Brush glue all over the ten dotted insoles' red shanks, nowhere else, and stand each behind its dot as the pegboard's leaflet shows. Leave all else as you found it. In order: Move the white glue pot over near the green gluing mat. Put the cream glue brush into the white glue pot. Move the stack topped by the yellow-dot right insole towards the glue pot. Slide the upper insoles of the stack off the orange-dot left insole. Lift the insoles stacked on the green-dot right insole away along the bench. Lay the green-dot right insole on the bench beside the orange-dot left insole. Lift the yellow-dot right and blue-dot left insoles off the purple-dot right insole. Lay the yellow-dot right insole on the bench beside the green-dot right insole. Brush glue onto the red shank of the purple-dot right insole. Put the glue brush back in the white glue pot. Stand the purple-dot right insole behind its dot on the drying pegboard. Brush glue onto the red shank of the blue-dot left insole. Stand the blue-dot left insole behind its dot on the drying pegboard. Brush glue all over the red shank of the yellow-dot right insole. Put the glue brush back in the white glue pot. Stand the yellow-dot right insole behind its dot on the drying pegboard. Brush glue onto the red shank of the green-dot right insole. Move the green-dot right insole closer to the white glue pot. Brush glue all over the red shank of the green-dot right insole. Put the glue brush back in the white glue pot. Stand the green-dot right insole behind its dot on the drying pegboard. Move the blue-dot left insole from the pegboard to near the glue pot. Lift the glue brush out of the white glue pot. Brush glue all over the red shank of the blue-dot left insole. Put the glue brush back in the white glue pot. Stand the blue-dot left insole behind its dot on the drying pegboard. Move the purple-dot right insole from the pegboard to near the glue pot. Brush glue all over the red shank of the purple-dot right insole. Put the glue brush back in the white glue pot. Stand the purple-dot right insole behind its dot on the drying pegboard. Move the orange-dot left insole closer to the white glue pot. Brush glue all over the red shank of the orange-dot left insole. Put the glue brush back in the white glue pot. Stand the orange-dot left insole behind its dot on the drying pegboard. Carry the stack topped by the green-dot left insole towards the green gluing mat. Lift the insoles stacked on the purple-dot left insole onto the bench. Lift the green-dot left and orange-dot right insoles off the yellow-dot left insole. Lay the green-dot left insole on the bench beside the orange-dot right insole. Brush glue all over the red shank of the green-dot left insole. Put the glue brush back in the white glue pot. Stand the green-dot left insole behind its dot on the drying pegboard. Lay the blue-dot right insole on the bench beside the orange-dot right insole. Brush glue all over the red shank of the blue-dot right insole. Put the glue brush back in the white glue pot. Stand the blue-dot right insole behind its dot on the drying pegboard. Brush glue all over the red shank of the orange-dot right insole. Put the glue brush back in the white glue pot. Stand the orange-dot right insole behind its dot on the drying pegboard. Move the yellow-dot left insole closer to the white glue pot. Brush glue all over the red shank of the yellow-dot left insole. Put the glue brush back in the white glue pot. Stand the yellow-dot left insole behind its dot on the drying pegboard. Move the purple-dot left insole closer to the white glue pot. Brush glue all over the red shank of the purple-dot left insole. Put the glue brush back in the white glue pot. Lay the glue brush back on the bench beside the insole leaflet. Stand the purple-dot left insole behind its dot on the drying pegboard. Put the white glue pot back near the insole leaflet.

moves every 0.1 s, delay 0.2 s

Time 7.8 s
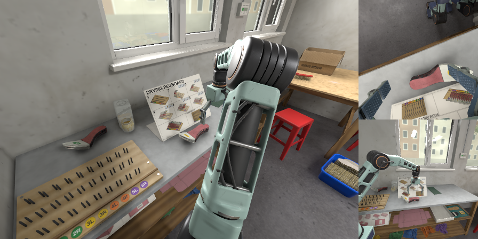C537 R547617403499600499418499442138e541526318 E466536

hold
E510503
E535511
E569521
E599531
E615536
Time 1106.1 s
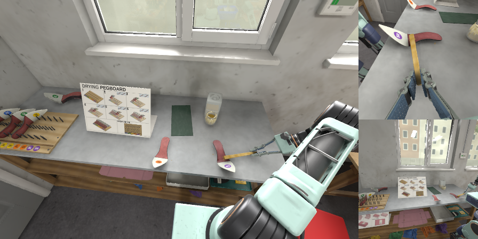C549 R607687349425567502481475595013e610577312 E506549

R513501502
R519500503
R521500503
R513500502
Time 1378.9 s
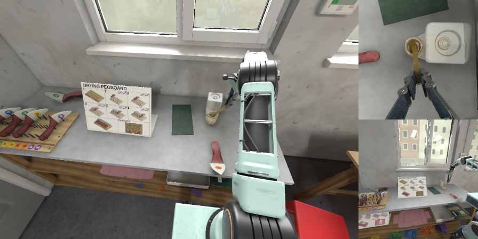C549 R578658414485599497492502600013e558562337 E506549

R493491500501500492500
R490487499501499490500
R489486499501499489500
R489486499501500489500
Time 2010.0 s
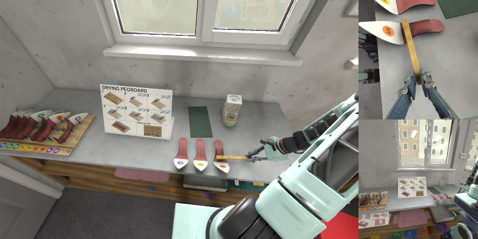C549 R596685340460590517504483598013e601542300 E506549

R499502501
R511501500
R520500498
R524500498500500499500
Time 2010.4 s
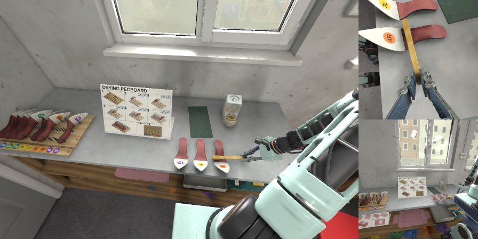C549 R592686340460590517504483598013e600541300 E506549

R521500498
R503498500
R485497501
R475498502
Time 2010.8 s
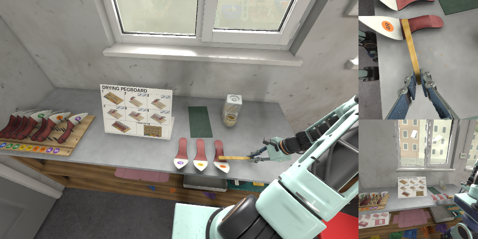C549 R601686340461590517504483598013e602543300 E506549

R475501502
R487502501
R499502500500500500500
R511501499
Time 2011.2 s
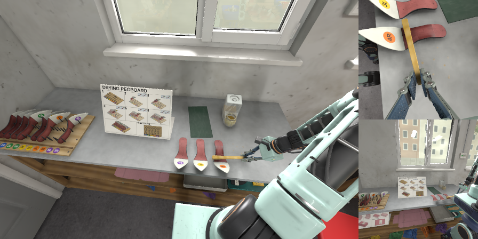C549 R591685340461591517504483598013e599541300 E506549

R520500499500500499500
R524500498
R521500498500500499500
R504498500
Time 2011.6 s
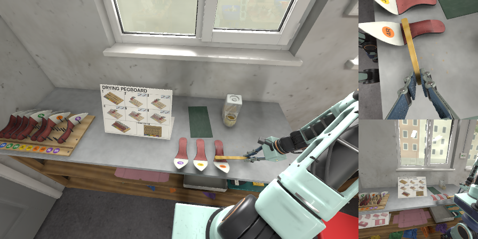C549 R596686340462591517504483598013e600542300 E506549

R484497501
R474498502
R476500502
R487502501500500500500
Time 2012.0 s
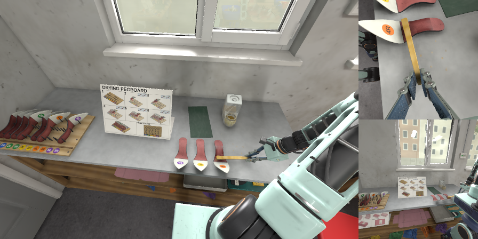C549 R598685340463591517504483598013e600541300 E506549

R499503500
R511501499
R520500498
R524500498500500499500
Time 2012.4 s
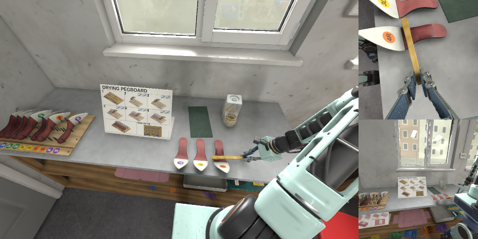C549 R592686340463591517504483598013e599540300 E506549

R521500499
R503498500
R484497501500501499500
R475498502
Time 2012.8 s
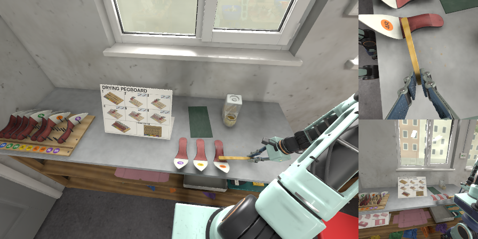C549 R601686340464591517504483598013e601542300 E506549

R476500502
R487502501
R499502500
R511501499500500500500
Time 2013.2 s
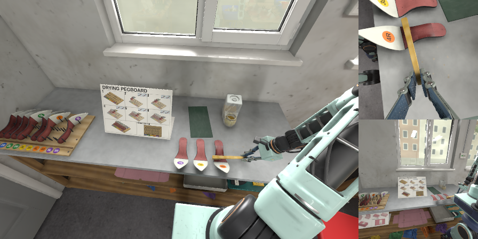C549 R591685340465592518504483598013e598539300 E506549

R520501499
R524500498500500499500
R522500498
R504498500
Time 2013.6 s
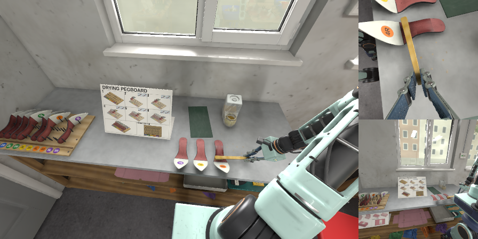C549 R597686340465592518504483598013e599540300 E506549

R484497501
R474498502
R476500502
R486502501500500500500
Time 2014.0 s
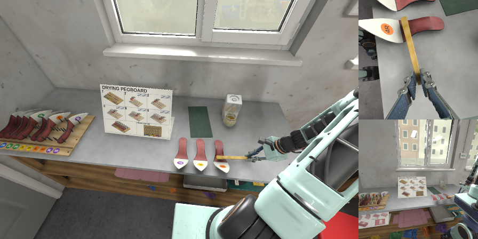C549 R596685340466592518504483598013e599540300 E506549

R499502500
R511501499
R520500499500500500500
R524500499500500499500
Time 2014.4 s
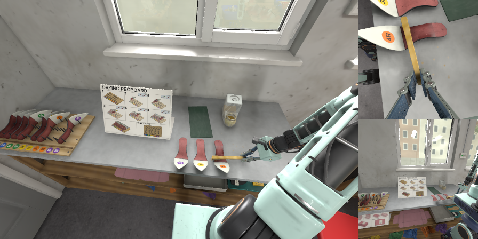C549 R592686340466592518504483598013e597539301 E506549

R521500498
R504499499
R484497501
R475498502
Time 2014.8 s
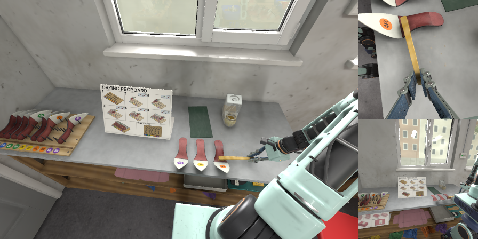C549 R601686340467593518504483598013e599541300 E506549

R476500501
R487502501500500500500
R498502501
R510501500500500500500
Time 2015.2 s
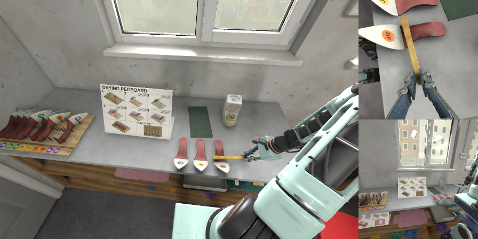C549 R592685340467593518504483598013e597538300 E506549

R520501498
R524501496500500499500
R522500498
R511491514502501499500
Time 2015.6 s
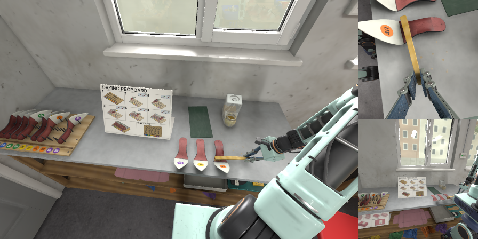C549 R597686340468593518504483598013e598539300 E506549

R499484532
R496487541491500500500e478505530
R497494543478500502500e471523551
R500498532477500501500e473528548
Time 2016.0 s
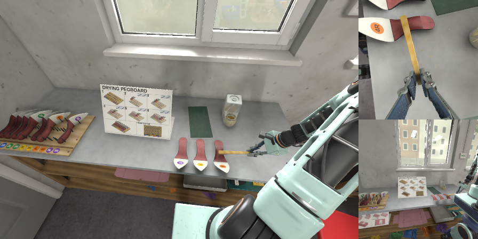C549 R600681349469593518504482598013e596539302 E506549

R499500515488500499500e486516524
Re497503504
hold
R500500500
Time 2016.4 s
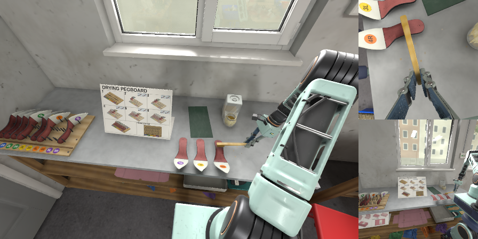C549 R600681359468595494504507600013e586548318 E506549

R500495500
R500487500
R501477507501499498500
R502467518501498494500
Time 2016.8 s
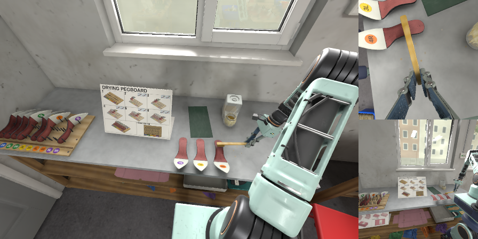C549 R600679359468595495504507600013e586547317 E506549

R503461527501498492500
R504460531501497490500
R505461532501497490500
R505460533502497489500
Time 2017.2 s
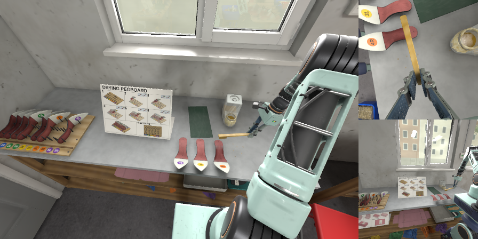C549 R601664368477597497502504600013e579539316 E506549

R505461531502497489500
R505461531501497489500
R504462531501497490500
R504462532501497490500
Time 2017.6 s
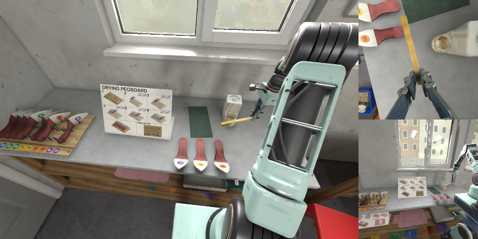C549 R603649381492600498498501600013e569535317 E506549

R504467527501498491500
R503476520501498494500
R502487511501499496500
hold
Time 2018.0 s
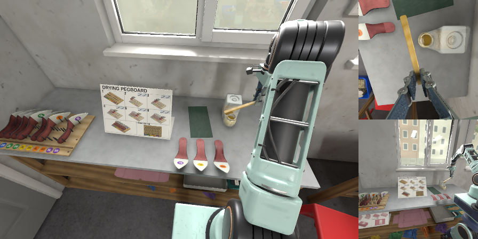C549 R604631395508600500494501600013e562535319 E506549

hold
hold
hold
R499500502500500495500
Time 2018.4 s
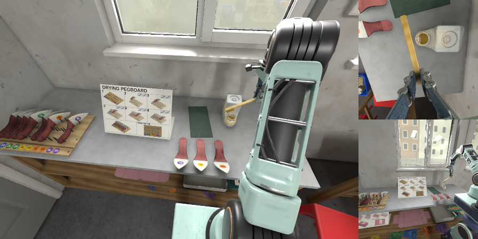C549 R605629397510599501493500600013e561535320 E506549

R497499505501500490500
R493499508501499485500
R493499509501499482500
R493500510501500481500
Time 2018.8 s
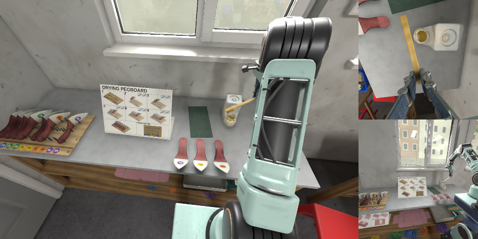C549 R604629398520598502493500600013e557534320 E506549

R493500509501500481500
R493499509501500481500
R492499509502500481500
R492500509502500482500
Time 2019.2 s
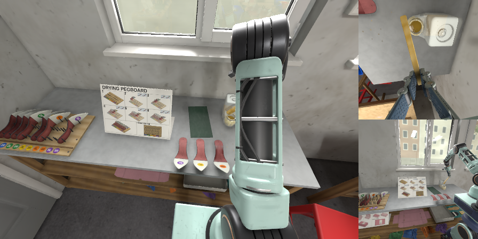C549 R601629402546589504492500600013e542535322 E506549

R493499509501500482500
R493501509501500481500
R492504509501500482500
R493512505501500489500
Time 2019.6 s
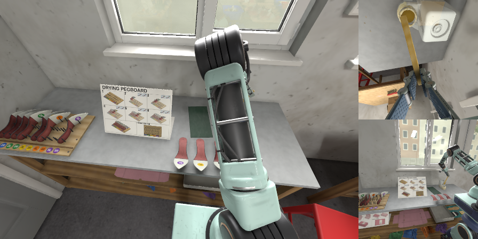C549 R598629406569572506492499600013e527541325 E506549

R495521501
R499525499500499501500
R499525500499499504500
R501524500499500506500
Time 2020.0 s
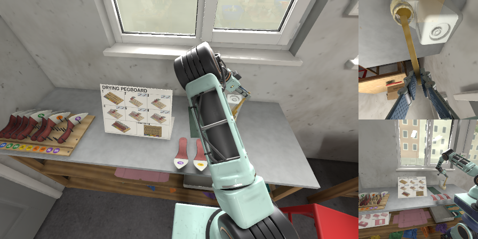C549 R595635408578562507492499600013e516550328 E506549

R503522501500500507500
R504520501500500508500
R506517500500500508500
R508514500499500508500
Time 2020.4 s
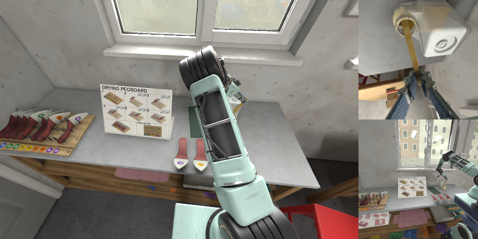C549 R596645408572569506492499600013e519553331 E506549

R508511500499500509500
R509510500500500509500
R509509501500499509500
R508507501500499508500
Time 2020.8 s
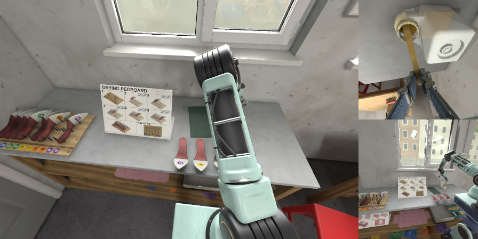C549 R599652408563577505492500600013e528553333 E506549

R507506500500500506500
R504504500500500503500
R501501500500500501511
hold
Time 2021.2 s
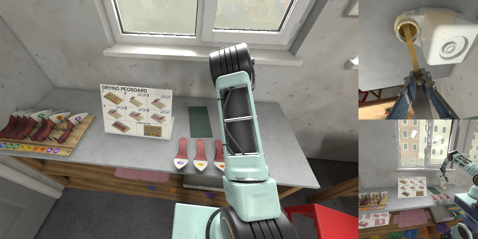C549 R603655408555583505492499600013e536552333 E506549

hold
hold
hold
hold
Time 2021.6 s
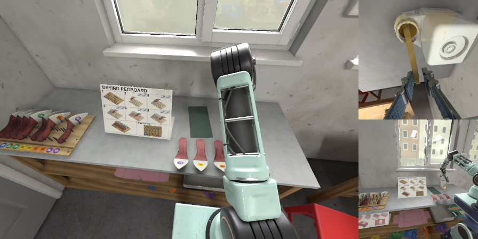C549 R603655408555584505492499600024e537552333 E506549

hold
hold
R499499500
R495493500
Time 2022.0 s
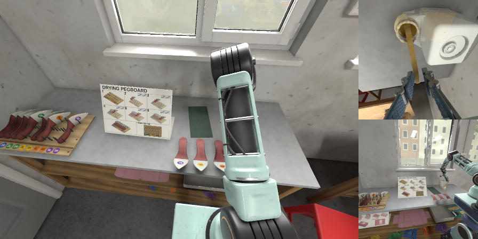C549 R603655408555584505492499600024e537552333 E506549

R491486500500500502522
R490479500499500509500
R492476501498500518500
R497477502498501526500
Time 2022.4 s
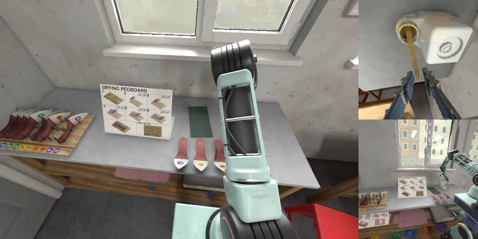C549 R600650408552585505492499600030e537549332 E506549

R500481503497501530500
R502483505497500532500
R501485505498499531500
R501488503499500524500
